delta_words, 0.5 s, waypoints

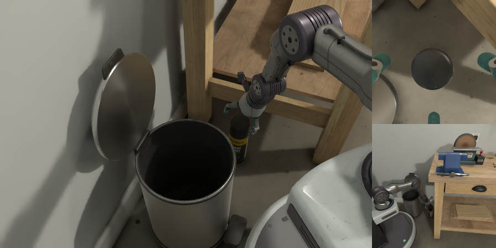R 144 844 714, -15 92 36, 98 19 -10, 98, tips 0 -56 123, 48 28 123, -48 28 123. Camera 1086, -3 78 63, 100 4 0

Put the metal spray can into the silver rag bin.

R left 3 down 83 away 2 ccw 1 close 13t500501500i492496500m507495500
